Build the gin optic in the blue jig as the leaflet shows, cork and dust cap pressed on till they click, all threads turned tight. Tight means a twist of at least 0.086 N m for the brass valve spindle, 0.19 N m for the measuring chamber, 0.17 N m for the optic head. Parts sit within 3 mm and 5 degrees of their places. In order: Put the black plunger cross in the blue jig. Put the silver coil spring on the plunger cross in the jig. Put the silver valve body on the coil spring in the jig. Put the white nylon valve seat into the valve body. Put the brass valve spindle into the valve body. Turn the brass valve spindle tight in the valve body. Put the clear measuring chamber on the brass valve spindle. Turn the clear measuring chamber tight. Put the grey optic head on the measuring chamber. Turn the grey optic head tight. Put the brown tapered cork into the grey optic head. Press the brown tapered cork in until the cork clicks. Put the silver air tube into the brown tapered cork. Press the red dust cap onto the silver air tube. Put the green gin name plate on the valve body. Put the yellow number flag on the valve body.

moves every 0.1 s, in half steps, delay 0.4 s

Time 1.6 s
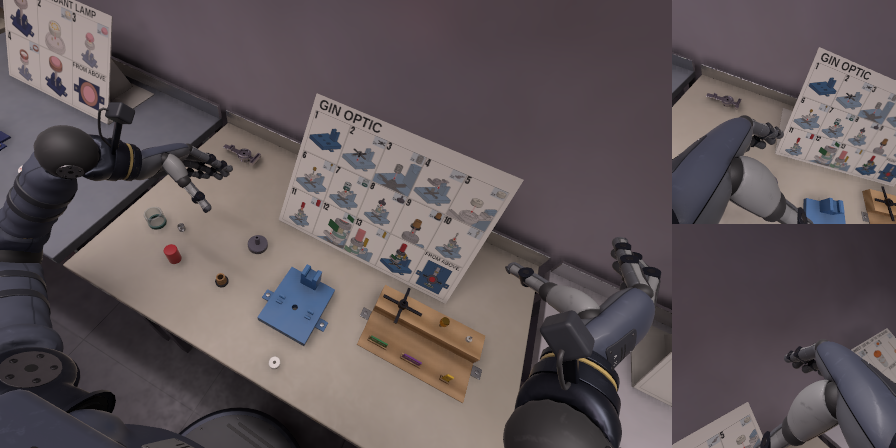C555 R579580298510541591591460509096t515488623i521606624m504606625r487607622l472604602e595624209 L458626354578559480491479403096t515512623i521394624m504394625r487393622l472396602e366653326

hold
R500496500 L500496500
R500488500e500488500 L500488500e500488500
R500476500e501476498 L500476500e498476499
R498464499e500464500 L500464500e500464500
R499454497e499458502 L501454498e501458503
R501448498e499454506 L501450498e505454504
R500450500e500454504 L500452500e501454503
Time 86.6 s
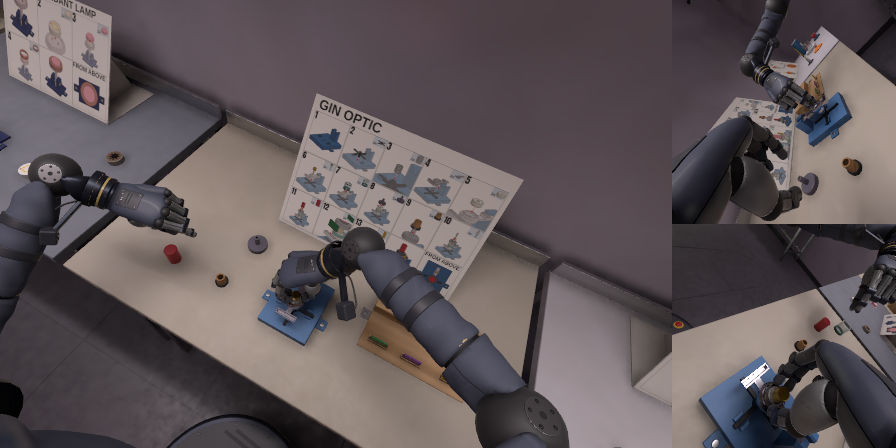C555 R499668319500600500401500490023t515528625i524565626m506565625r490540566l479539560e562608259 L438653345546587515414540530022t515479624i515427625m507457574r490460566l478461559e369652282

R502500501499414497500
R502500501500432496500e438482531
R502500501502460496500
hold
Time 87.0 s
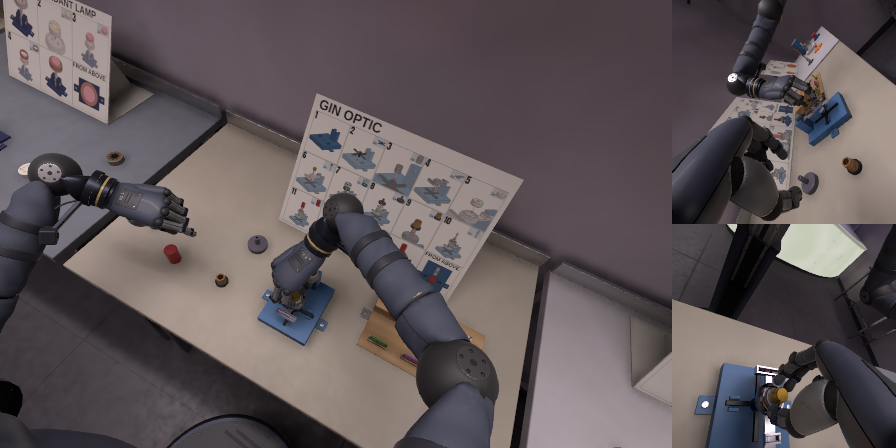C555 R498668320499600500434499425023t515528625i524565626m506565625r490540566l479539560e544606272 L437653345546587515414540530022t515479624i515427625m507457574r490460566l478461559e369652282

hold
R502500501
Rt500506500i500494500m500495500
hold
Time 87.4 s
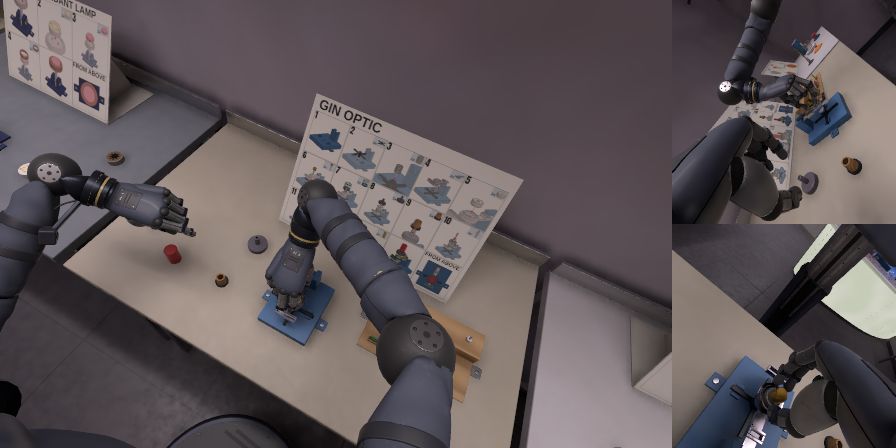C555 R498668320499600500461500408023t515528625i524565626m506565625r490540566l479539560e536604276 L437653345546587515414541530022t515479624i515427625m507457574r490460566l478461559e369652282

Rt500506500i500494500m500495500
Rt500506500i500494500m500495500
R501500498500502500500t500501499i500499499m500495500
Rt500504499i499497499m500499500
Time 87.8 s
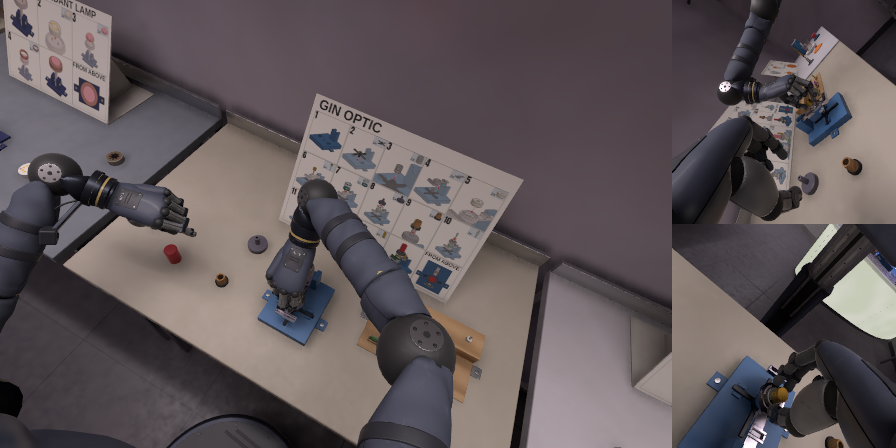C555 R498668320500600500461500408015t515531625i524561626m506562625r490540566l479539560e536604276 L437653345546587515414541530022t515479624i515427625m507457574r490460566l478461559e369652282

R500500500500504500500t501509497i499496498m500499498r500500499l500500499
R500500500500508500500t501514496i499494498m500497497r500500497l501500497
R500500500500518500500t501511497i499495499m500497498
R501500498500542500500m500496499r500500497l501501497
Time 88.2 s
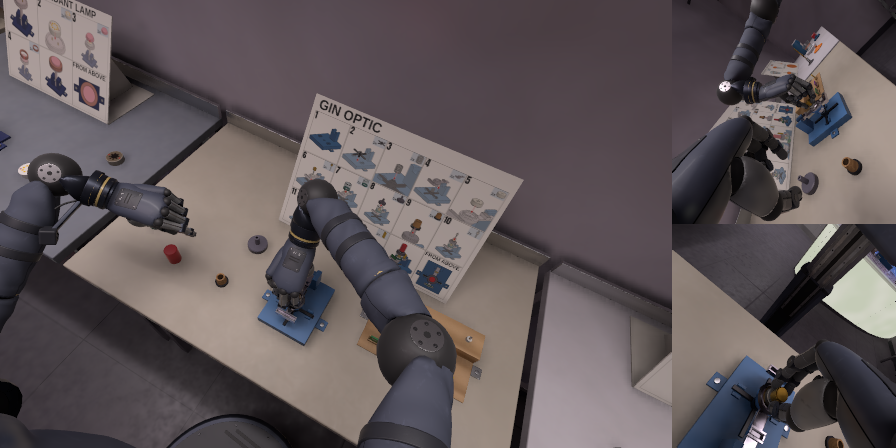C555 R498668320500600500460500408012t515532625i524559626m506559626r490540566l479539560e536604276 L437653345546587515414541530022t515479624i515427625m507457574r490460566l478461559e369652282

R501500498500568500500r500500497l501500497e559508472
R503500499500586500500t503510497i499495498l500500498
R503500499502598501500t503511497i499494498m500495498r500500497l500500498
R503500497502604501500t503513497r500501497l500500498e592508436
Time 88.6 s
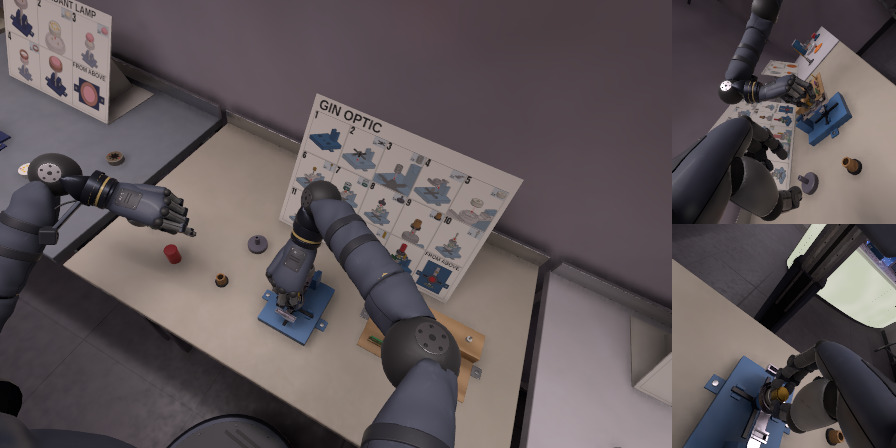C555 R498668320501600500445500416011t514534625i524559626m506560625r490540563l479539557e540605274 L437653345546587515414541530022t515479624i515427625m507457574r490460566l478461559e369652282

R503500497502604501500t503513496m500494497l500501498
R501500498502602501500r500501498l500501498
R499500497501598503500t503512496i498493498r500501498
R499500497501590503500e547470460
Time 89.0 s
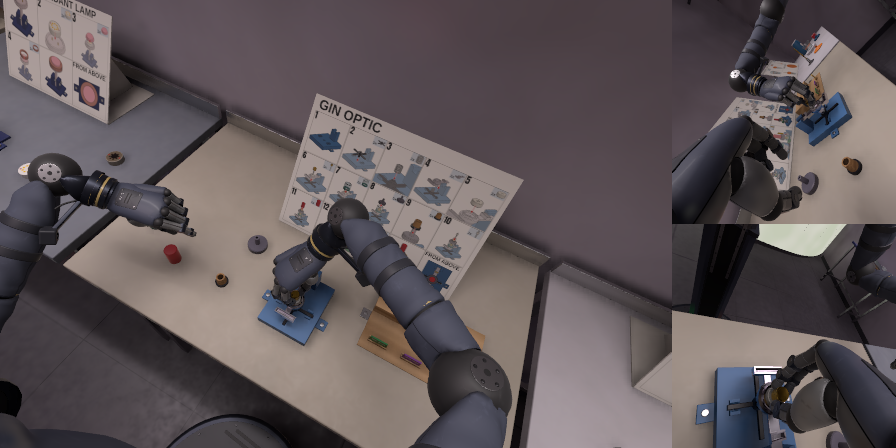C555 R498668320501600500405501470010t514534625i524559626m506560625r490540559l479540554e557607263 L437653345546587515414541530022t515479624i515427625m507457574r490460566l478461559e369651282

R499500497502580501500r500501499l500501499e531482470
R499500497500574500500e519512471
R499502497500574500500
R500502500500574500500m499494498r499501499e499532487
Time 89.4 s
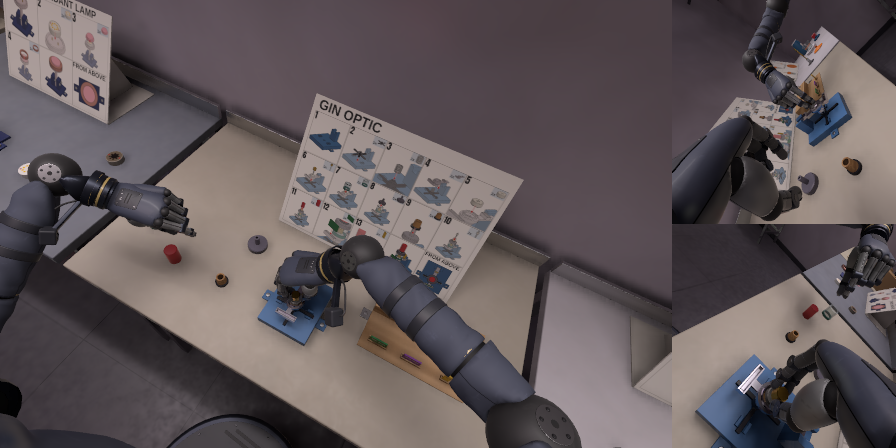C555 R498668319501600500408501540010t514534625i524559626m507560625r490541557l478541552e570604252 L437653345546587515414541530022t515479624i515427625m507457574r490460566l478461559e369651282

R498502499501578498500
R498500499501590498500
R498500499501598498500
R500500500501602498500
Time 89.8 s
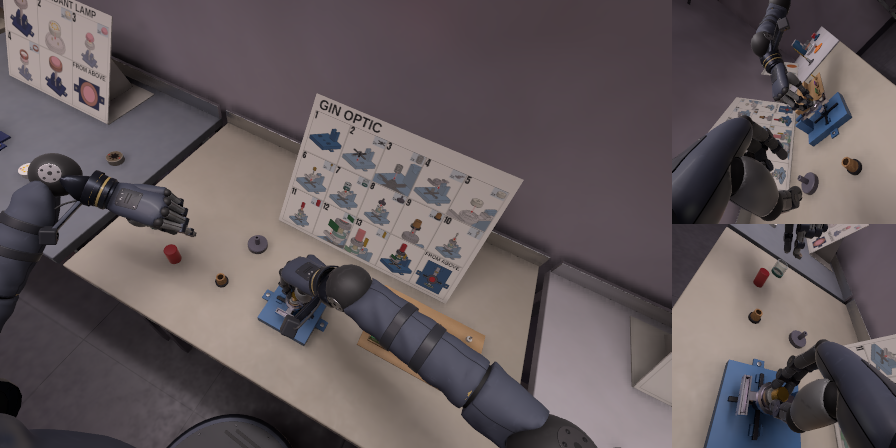C555 R498668319500600499443501582010t514534625i524559626m506560625r490542556l478541551e572608248 L437653345546587515414541530022t515479624i515427625m507457574r490460566l478461559e369651282

R498500499501604498500e432544544
R497500501501604498500
R497500501499602497500
R498500499499594497500e414532540
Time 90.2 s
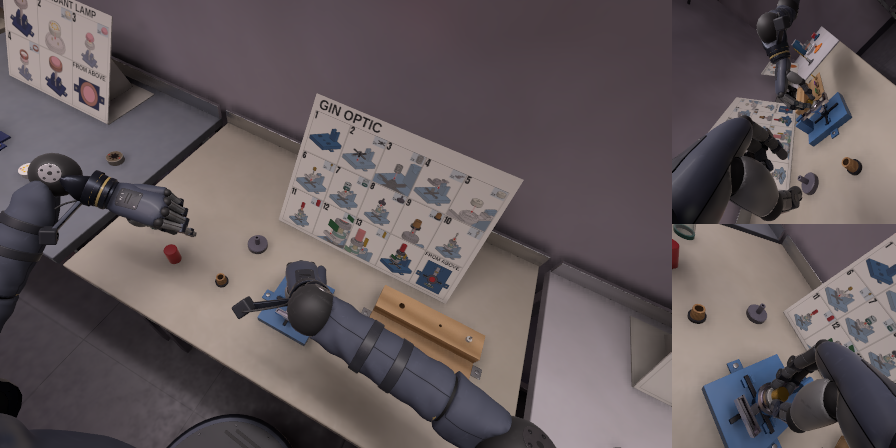C555 R498668319499600500508500600010t515534625i524559626m506559625r490542556l478542551e565619250 L437653345546587515414541530022t515479624i515427625m507457574r490460566l478461559e369651282

R499500497499578497500
R498500499499556497500e457490533
R501500498498534499500e484462535
R501500498498516499500
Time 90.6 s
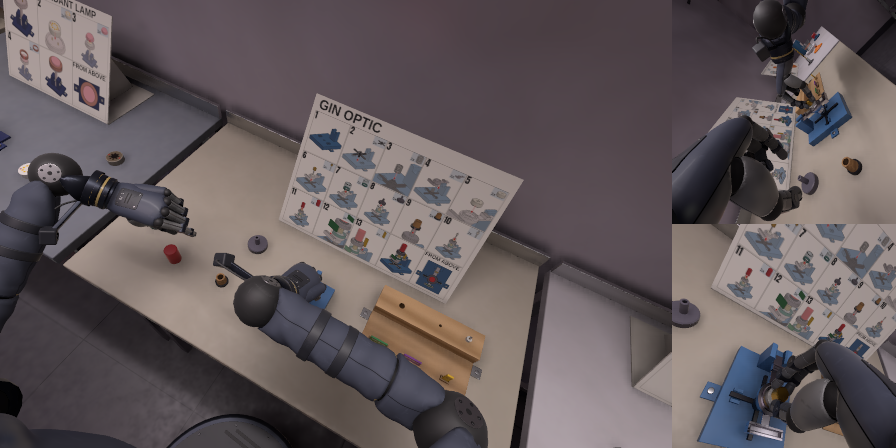C555 R498668320499600501573500568010t515534625i524559626m506559625r490542556l478542551e548627259 L437653345546587515414541530022t515479624i515427625m507457574r490460566l478461559e369651282

hold
hold
R500500500t503510497i499494498m500495498r500501500
Rt503508498m500496498
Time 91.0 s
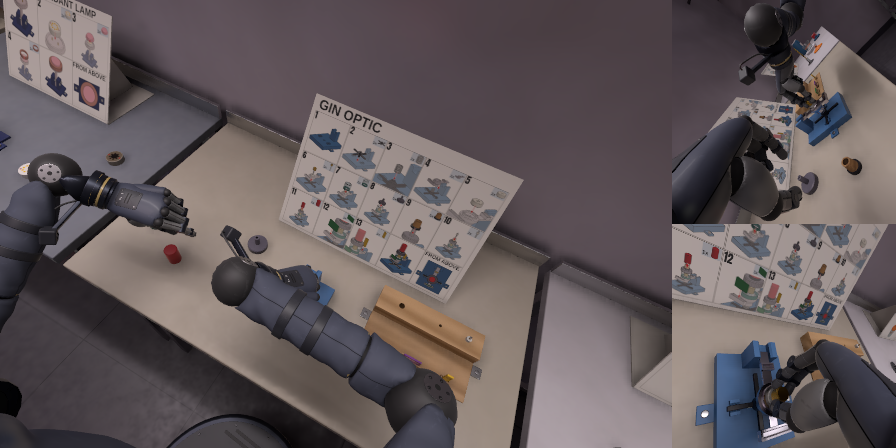C555 R498668320500600501589500545010t515534625i524559626m506559625r490542556l478542551e543624265 L437653345546587515414541530022t515479624i515427625m507457574r490460566l478461559e369651282

Rt502505499i499497499m500498499e503492503
R500500500500498500500t500501500i500499500m500499500r500499500
Rt500499500i500501500m500501500e506484505
R501500498500496500500t500498500i500503500m500503500
R501500498500488500500t500497500i499504500m500504500e514482502
